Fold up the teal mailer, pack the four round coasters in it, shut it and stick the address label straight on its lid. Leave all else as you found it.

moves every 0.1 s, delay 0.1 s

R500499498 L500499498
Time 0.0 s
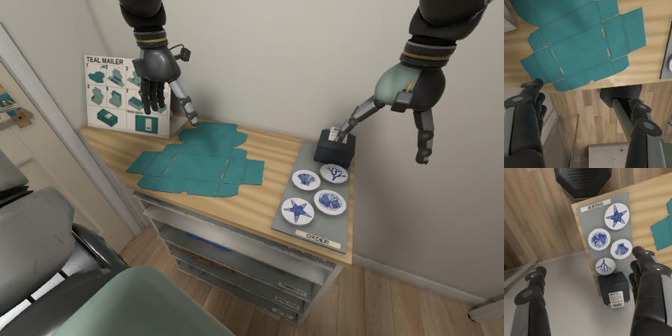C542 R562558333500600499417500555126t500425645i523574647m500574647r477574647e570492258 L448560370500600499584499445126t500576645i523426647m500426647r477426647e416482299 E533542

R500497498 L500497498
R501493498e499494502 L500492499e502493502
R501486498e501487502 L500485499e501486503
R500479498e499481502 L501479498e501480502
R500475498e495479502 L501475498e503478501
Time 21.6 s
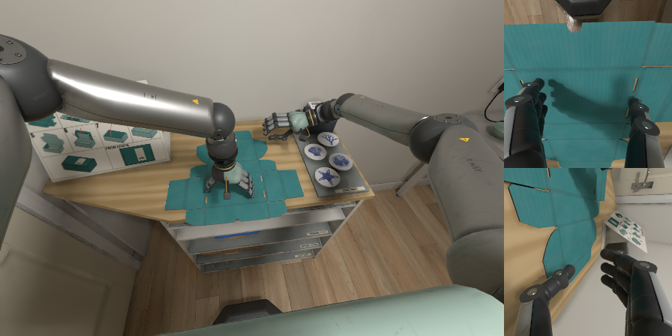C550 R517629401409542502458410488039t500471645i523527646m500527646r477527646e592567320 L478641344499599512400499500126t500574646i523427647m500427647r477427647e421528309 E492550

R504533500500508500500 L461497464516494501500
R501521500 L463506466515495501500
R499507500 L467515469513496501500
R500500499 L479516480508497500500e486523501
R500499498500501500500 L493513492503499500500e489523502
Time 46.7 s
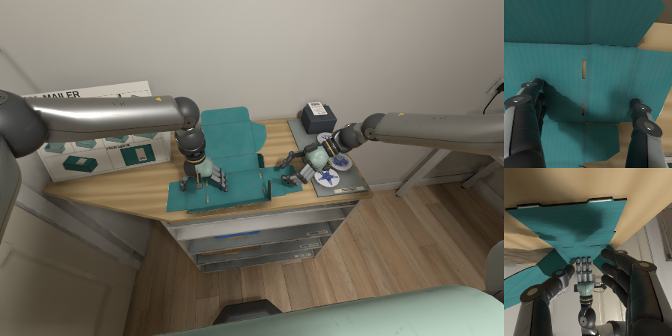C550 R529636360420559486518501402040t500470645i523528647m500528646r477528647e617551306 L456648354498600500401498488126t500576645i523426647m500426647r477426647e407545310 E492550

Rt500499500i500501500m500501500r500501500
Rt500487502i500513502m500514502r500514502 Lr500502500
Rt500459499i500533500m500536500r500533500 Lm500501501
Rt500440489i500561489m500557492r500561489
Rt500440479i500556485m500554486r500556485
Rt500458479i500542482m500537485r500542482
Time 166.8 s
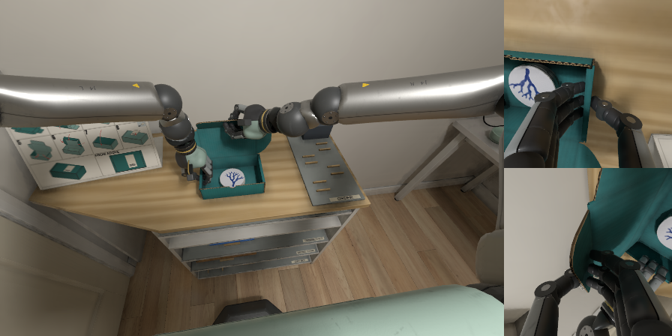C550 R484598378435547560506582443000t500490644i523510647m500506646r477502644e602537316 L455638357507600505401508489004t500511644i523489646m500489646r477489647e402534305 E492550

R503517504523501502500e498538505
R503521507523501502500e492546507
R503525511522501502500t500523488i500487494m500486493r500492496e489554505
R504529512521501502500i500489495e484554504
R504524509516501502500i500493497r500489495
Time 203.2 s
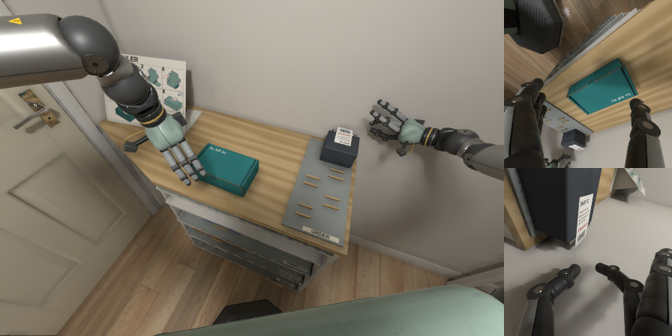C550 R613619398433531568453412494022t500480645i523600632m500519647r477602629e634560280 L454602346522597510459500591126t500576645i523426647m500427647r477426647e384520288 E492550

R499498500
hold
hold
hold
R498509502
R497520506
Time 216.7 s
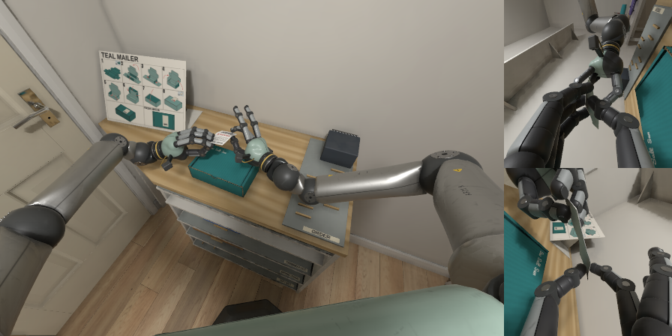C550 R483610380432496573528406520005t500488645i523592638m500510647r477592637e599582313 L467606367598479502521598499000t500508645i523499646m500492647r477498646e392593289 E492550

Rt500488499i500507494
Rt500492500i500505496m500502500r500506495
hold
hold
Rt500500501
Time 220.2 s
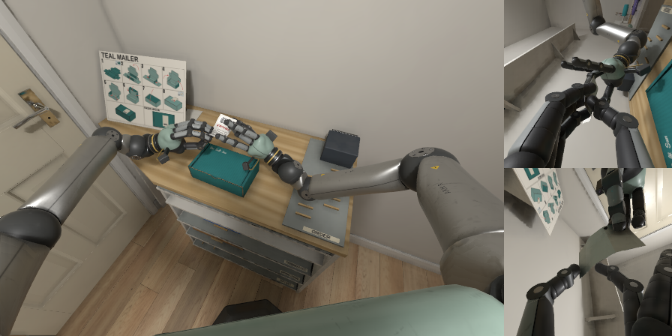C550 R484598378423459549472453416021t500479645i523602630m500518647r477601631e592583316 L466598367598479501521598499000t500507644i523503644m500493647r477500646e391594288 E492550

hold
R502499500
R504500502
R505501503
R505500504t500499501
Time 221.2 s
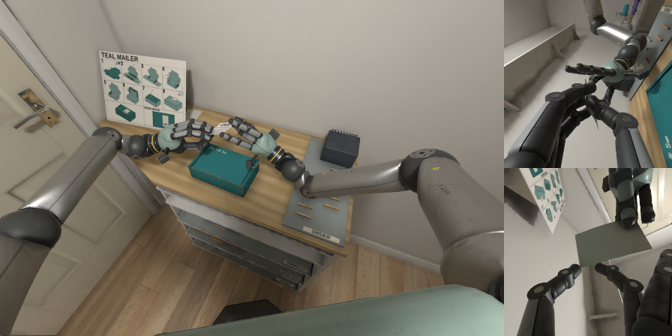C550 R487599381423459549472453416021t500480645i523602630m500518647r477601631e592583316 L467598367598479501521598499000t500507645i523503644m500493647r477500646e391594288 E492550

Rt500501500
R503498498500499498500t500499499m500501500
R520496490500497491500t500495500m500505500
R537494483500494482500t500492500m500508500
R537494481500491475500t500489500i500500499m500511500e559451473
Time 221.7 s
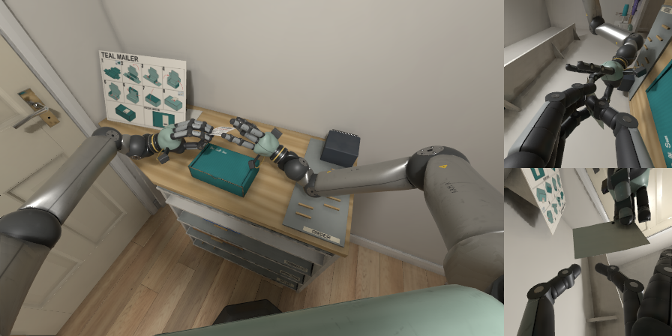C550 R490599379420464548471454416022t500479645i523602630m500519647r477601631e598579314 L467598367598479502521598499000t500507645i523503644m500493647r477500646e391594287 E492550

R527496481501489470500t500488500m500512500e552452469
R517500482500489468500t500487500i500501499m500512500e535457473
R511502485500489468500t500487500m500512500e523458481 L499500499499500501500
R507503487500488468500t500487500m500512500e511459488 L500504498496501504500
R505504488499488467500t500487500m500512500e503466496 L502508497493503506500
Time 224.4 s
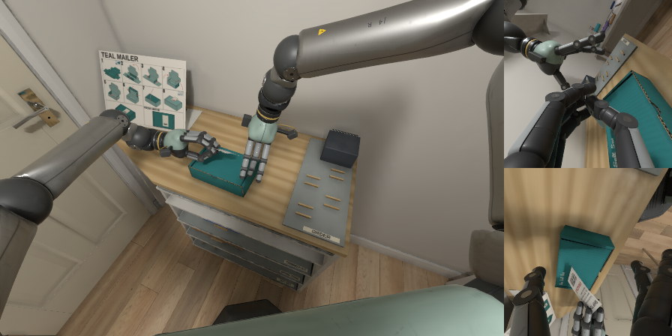C550 R500613360476597502491500400126t500424645i523602629m500574647r477601631e577513318 L470611364599510489487593467000t500507645i523503644m500493647r477500646e392580296 E492550

Ri500476515r500478513
Ri500478512
hold
Rr500494502
hold
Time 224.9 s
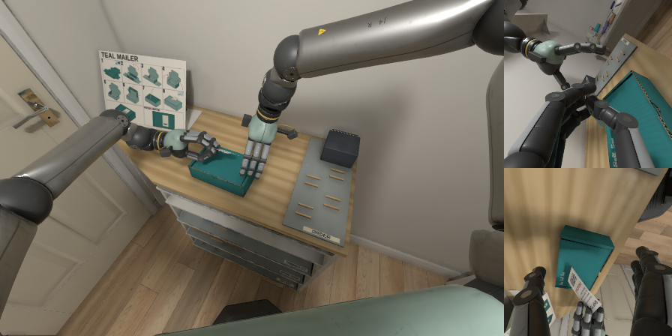C550 R500613360476597502491500400126t500424645i523576646m500574647r477578645e577513318 L470611364599510489487593467000t500507645i523503644m500493647r477500646e392580296 E492550

hold
L502503501
L504507504500499501500
L505508505501498501500
L504508504501498501500
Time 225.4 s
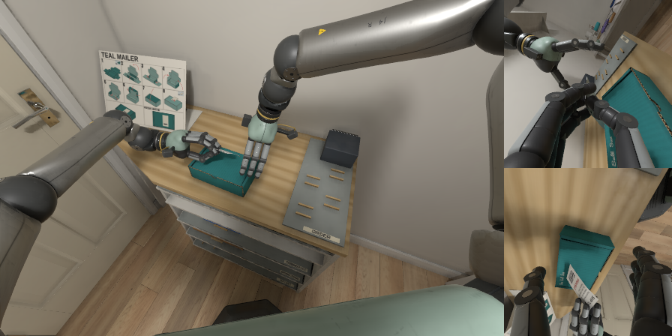C550 R500613360476597502491500400126t500424645i523574647m500574647r477574646e577513318 L470613365599511490486593467000t500507645i523503644m500493647r477500646e394580297 E492550

L503509503
L503509502500499501500
L503509501
L502509500500499501500
L501507498494499503500
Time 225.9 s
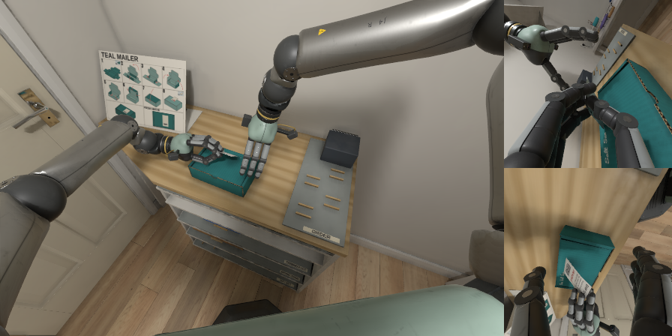C550 R500613360476597502491500400126t500424645i523574647m500574647r477574647e577513318 L472619367599512491486593467000t500507645i523503644m500493647r477500646e397581298 E492550

L500506495488500506500
L499505494486500507500
L499505494485500507500
L499507495485500507500e508490508
L500508495485500507500e509489509
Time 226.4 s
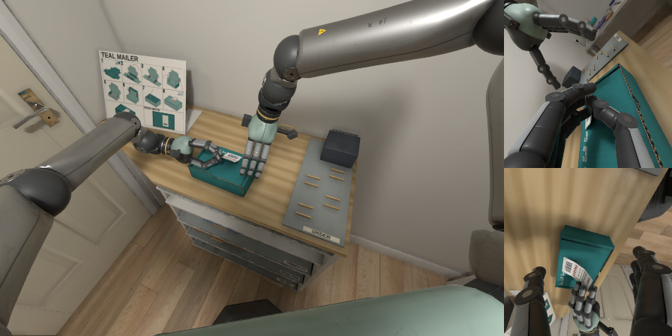C550 R500613360476597502491500400126t500424645i523574647m500574647r477574647e577513318 L471623366597521488476581446000t500507645i523503644m500493647r477500646e399579301 E492550

L500509495485500507500e512489510
L500508496486500506500e513489510
L501505496492500503500
L501500497498500501500
hold
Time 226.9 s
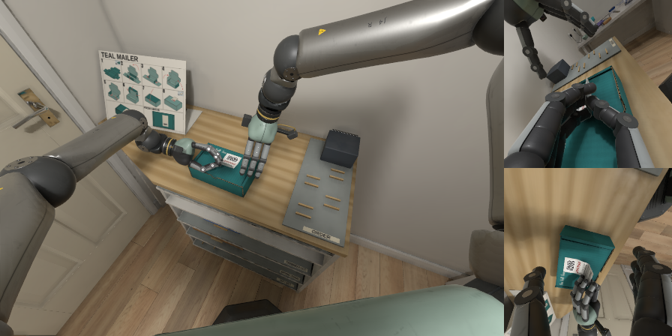C550 R500613360476597502491500400126t500424645i523574647m500574647r477574647e577513318 L471627365595527483469565430000t500507645i523503644m500493647r477500646e402574304 E492550

hold
hold
hold
L502499497
hold
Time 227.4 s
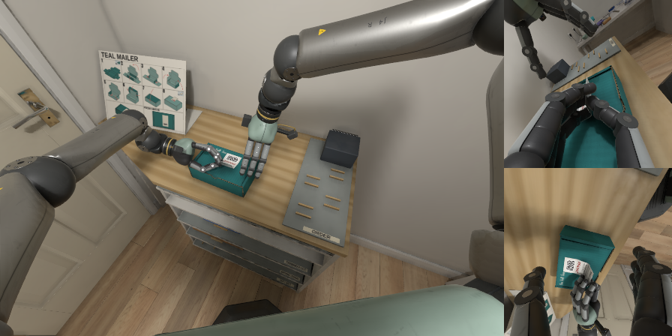C550 R500613360476597502491500400126t500424645i523574647m500574647r477574647e577513318 L471627365595527483469565431000t500507645i523503644m500493647r477500646e402574304 E492550

hold
hold
R510502496497516499500
R519504494494533499500
R519505495494538499500
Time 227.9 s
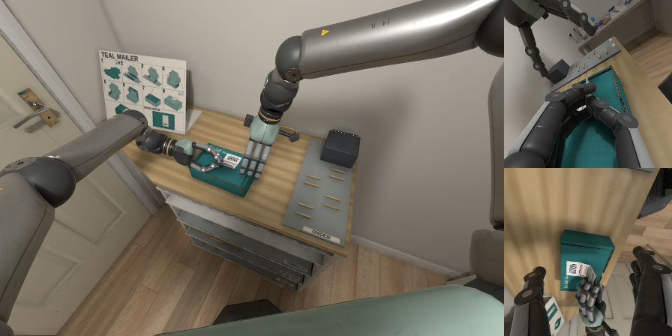C550 R503614359477597503475497403126t500424645i523574647m500574647r477574647e578514318 L471627364595527483469565431000t500507645i523503644m500493647r477500646e403575304 E492550

R514506496494537499500e507509502
R510507498494538499500e502508503
R507507500494538499500e498510505
R504507502494538499500e494510506
R502507503493538499500e491510507
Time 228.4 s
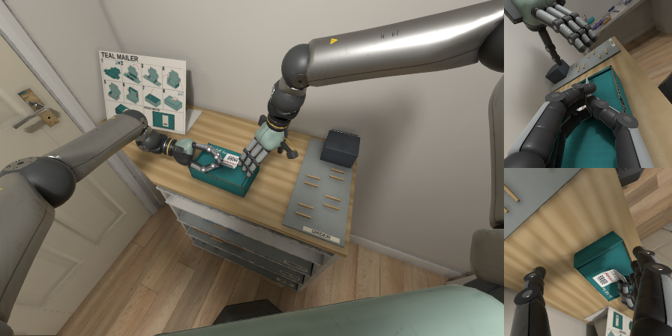C550 R509617359483598507417490445126t500424645i523574647m500574647r477574647e583519319 L471627365595527483469565431000t500507645i523503644m500493647r477500646e402574304 E492550

R499508505493538499500e487511509
R495509507494537499500e483513510
R490512509494538499500e477514511
R485516512494537499500
R479520515496529499500
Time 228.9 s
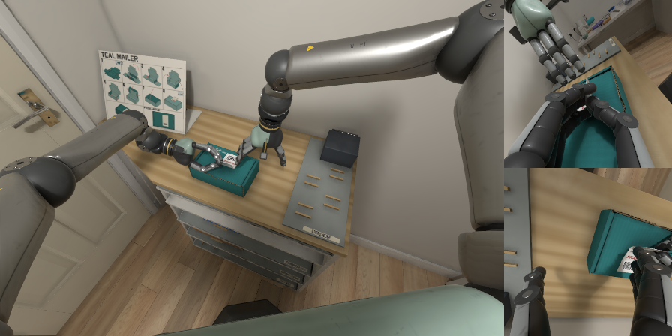C550 R507623363490599505402489516126t500424645i523574647m500574647r477574647e576525323 L471627365595527483469565430000t500507645i523503644m500493647r477500646e402575304 E492550

R478525515497521499500
R485521509499512500500
R495516502 L501498497
R501512499
R502512497
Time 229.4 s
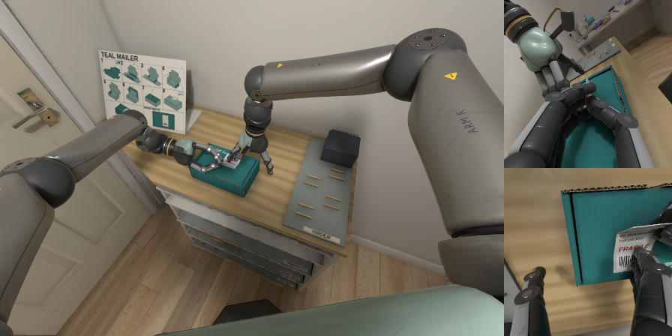C550 R499634369492600504410491542126t500424645i523576646m500574647r477574646e564534328 L471627364595527483469565431000t500507645i523503644m500493647r477500646e402575303 E492550

R501512498
Ri500496502r500498501
Ri500495502m500497501r500497501 Lt500494498m500510496r500504498
R501508498
Ri500494502r500497501 L501499499499500500500t500495498m500507497
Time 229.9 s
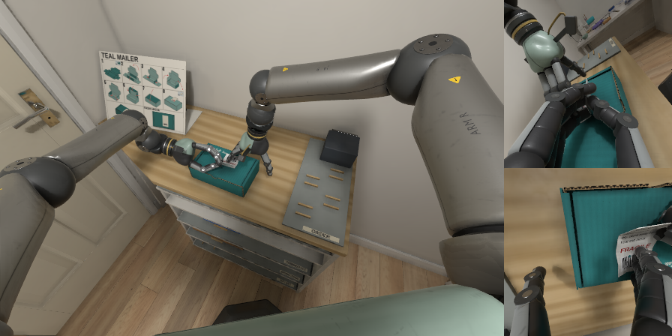C550 R499635370488599506410487542126t500424645i523577645m500576646r477575646e566536329 L471627365595527483469565431000t500507645i523503644m500493647r477500646e402575304 E492550

Rm500497501 Lt500498499m500502499r500501500
Ri500494502m500496501 Lt500500499m500499500r500499500
Ri500493503r500497502 Li500499500m500499500
Rm500496502 Lt500501500i500498500m500499500r500498500
Lt500501500m500498500r500498500
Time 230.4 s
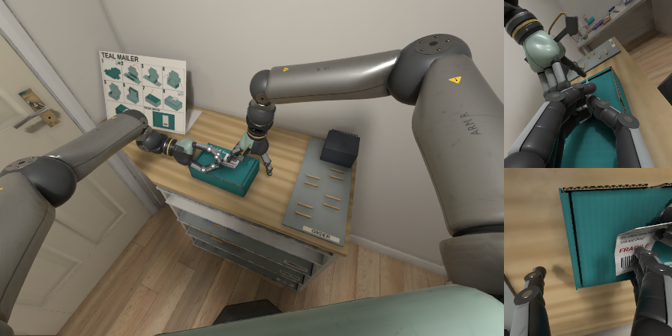C550 R499635370488599506410487542126t500424645i523576645m500575646r477575646e566536329 L471627365595527483469564430000t500509645i523502644m500492647r477499646e402574304 E492550

Ri500492503 Lt500503500i500496500m500497500r500496500
Rm500496502r500496501 Lt500508500i500490501m500494500r500491500
Ri500492503 Lt500512500i500485502m500491500r500487501
Rm500496502 Lt500514499i500484502m500491500r500487501
Ri500492504 Lt500513499m500495500
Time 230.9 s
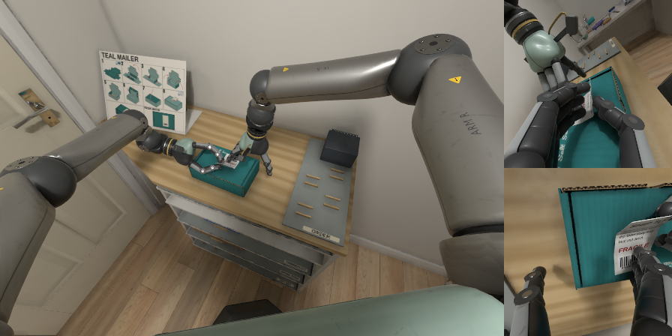C550 R499635370488599506410486542126t500424645i523575646m500575646r477574646e566536329 L471627365595527483469564430014t500517645i523491646m500485647r477489646e402574305 E492550

Rr500497502
Rm500495502
hold
Ri500491503 Lt500501500i500499500
Lt500499500
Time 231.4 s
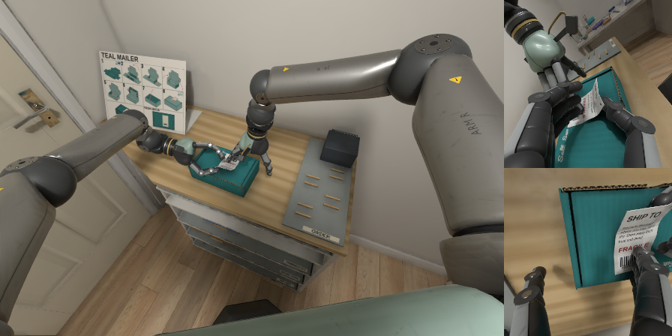C550 R498635370488599506410486542126t500424645i523575647m500574647r477574647e566536329 L471627365595527483469564430028t500527644i523483646m500482647r477482647e402575304 E492550

Lt500497500
Rm500495501 Lt500496500
Rr500497501 L499499497498500501500t500496500
L497498493490500505500t500496500e500492502
L496496489482500508500t500496501e501486505
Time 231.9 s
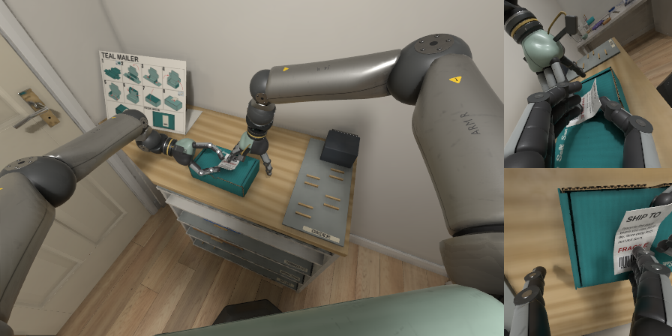C550 R498635370488599506410486542126t500424645i523574647m500573646r477574647e566536329 L471627364594528482468561428024t500523644i523482646m500482647r477482647e402574304 E492550

L494494487480500508500e501484504
Ri500491502m500496502 L494493486481500508500e499484503
L495494487484500508500t500499500e498486502
Ri500492502m500497502 L496495487486500507500e499489502
L496494487490500504500e494492499
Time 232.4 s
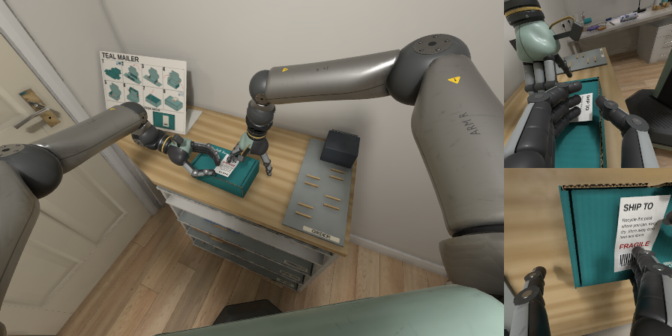C550 R498635370488599506410487542126t500424645i523573647m500574646r477574647e566536329 L468625358589535472461529413021t500520645i523482646m500482647r477482647e400567305 E492550

L496494487493501502500e490493496
L495494487495501502500
Ri500494502 L495495488497500502500
L498497493
Rr500496501 L500500497499500500500
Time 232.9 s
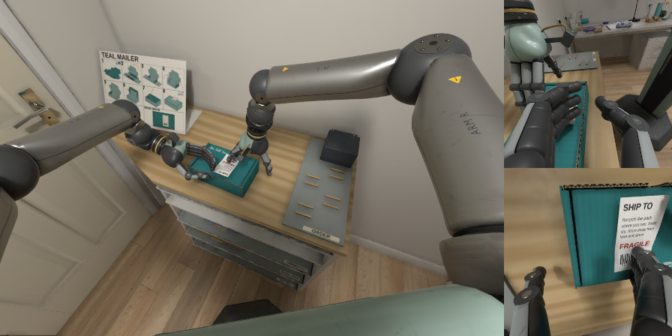C550 R498635370488599506410486542126t500424645i523573646m500574647r477575646e566536329 L465622352588536468460518410021t500520645i523482646m500482647r477482647e394565302 E492550

hold
Ri500495503
Rr500495502
hold
L501500500
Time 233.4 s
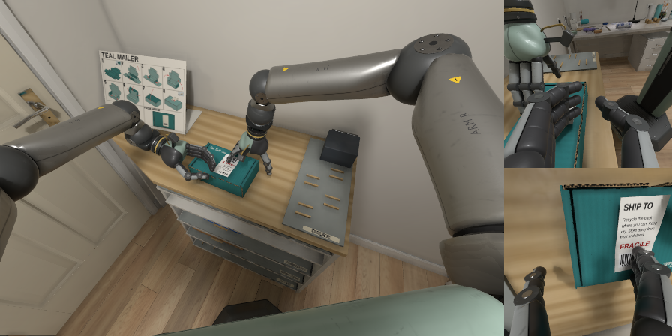C550 R498635370488599506410487541126t500424645i523574647m500574647r477575646e566536329 L465622351588536467460517410021t500520645i523482646m500482647r477482647e393565302 E492550

Ri500495502 L501500501
hold
hold
Rm500495501 L497498500
L482488506
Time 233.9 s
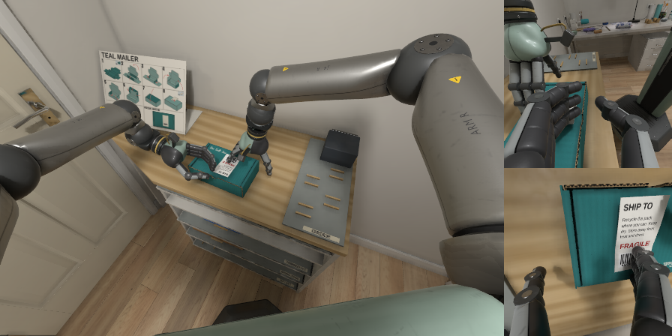C550 R498635370488599506410486541126t500424645i523574647m500574647r477575646e566536329 L465622352588536467459517410021t500520645i523482646m500482647r477482647e394565302 E492550

R503507497i500495501r500494503 L466476512
R501499494 L458472515
R499492489i500496501m500496502 L456475514
R495488483 L454477513e504481502
R493489479i500501500m500501500 L453478511e498491499
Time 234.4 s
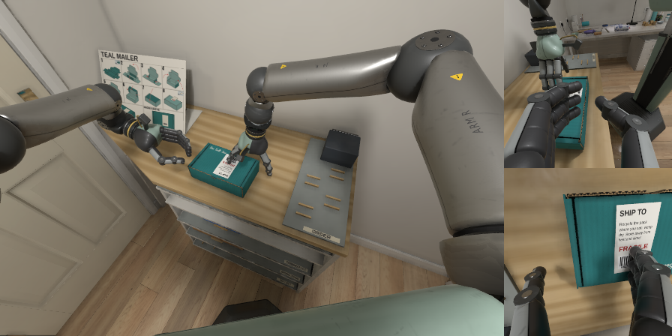C550 R498633366491599505410490542126t500424645i523570648m500571647r477571648e566535328 L444610359588536468460517410021t500520645i523482646m500482647r477482647e398551304 E492550

R492497479i500503499m500503499r500503499 L453480509e499503500
R493505481i500504499r500504498 L455482509e500512500
R496509489r500504498 L473490505e501513501
R500510496 Le504509503
R502510499m500501500
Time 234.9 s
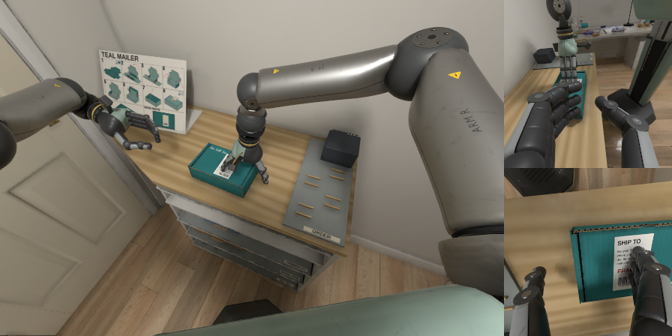C550 R495634358492600504410491542126t500424645i523574647m500573647r477573647e564534328 L424602365588536467460517410021t500520645i523482646m500482647r477482647e396549304 E492550

R503510499r500501500 L503499498
R502509499
R501508500
Ri500497501r500498501e489500501
Rm500498501r500497501
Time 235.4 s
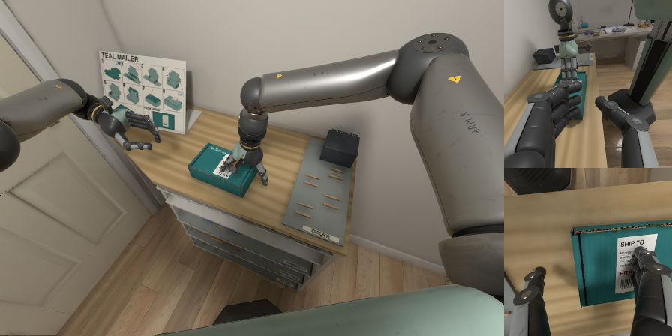C550 R494635359490599506410488541126t500424645i523576646m500575646r477576646e565536329 L424602365588536468460517410021t500520645i523482646m500482647r477482647e396550305 E492550

Rm500498501
Ri500497501m500497501
R503503498
R509484494i500497501r500497502
R518463489 L501499499
R527453483i500499500m500499500r500499500
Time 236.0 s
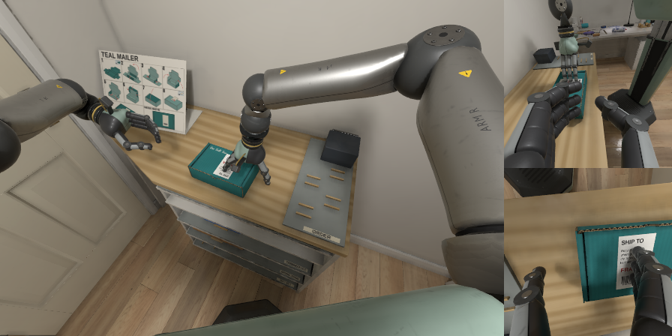C550 R497630357491599505410490542126t500424645i523573647m500573647r477574647e567533327 L424603365588535468460517410021t500520645i523482646m500482647r477482647e397550303 E492550

R537456477i500501500m500501500
R542463474r500501499e540479482
R545468473e543482478
R546472472r500501500e545483474
R543477473e540481471
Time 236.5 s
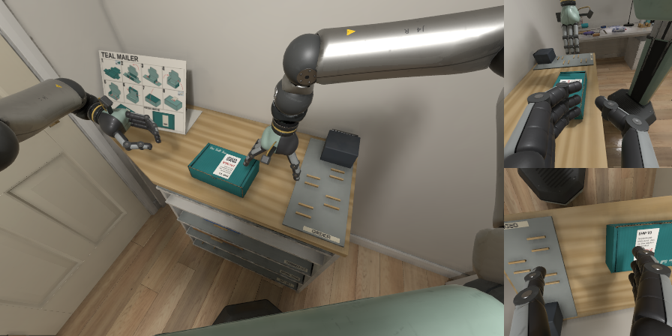C550 R517610344492600505410491542126t500424645i523574647m500574647r477573647e588521318 L424602365588536468460517410021t500520645i523482646m500482647r477482647e396550304 E492550

R528486482e523487480
R509495493
hold
R499500500
hold
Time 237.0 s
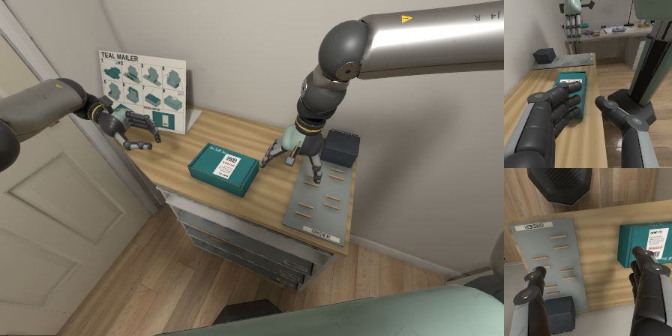C550 R526605339492600504410491542126t500424645i523574647m500574647r477574647e599515309 L424602365588536468460517410021t500520645i523482646m500482647r477482647e396550304 E492550

hold
hold
hold
hold
hold
hold
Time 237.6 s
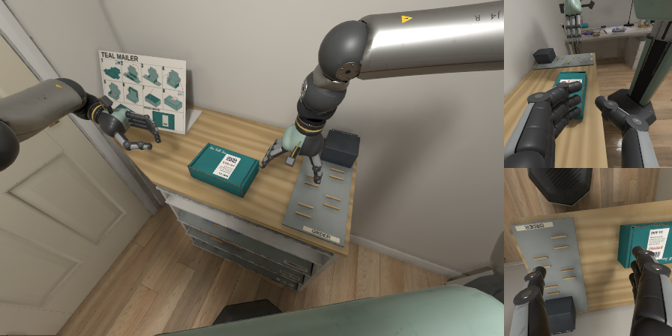C550 R527605338492600504410491542126t500424645i523574647m500574647r477574647e599515309 L424602365588536468460517410021t500520645i523482646m500482647r477482647e396550304 E492550

hold
hold
hold
hold
hold
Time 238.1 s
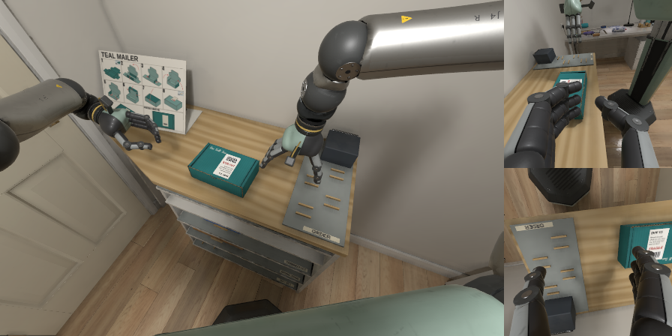C550 R527605338492600504410491542126t500424645i523574647m500574647r477574647e599515309 L424602365588536468460517410021t500520645i523482646m500482647r477482647e396550304 E492550

hold
hold
hold
hold
hold
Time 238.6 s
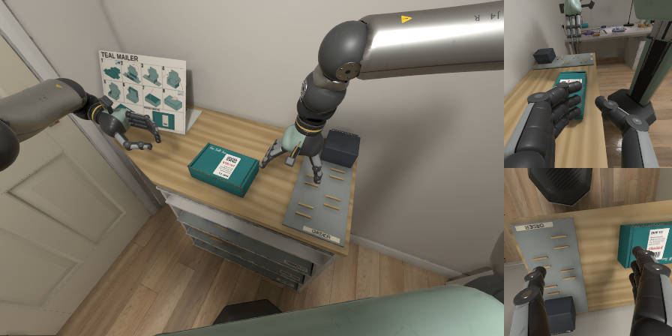C550 R527605338492600504410491542126t500424645i523574647m500574647r477574647e599515309 L424602365588536468460517410021t500520645i523482646m500482647r477482647e396550304 E492550

done
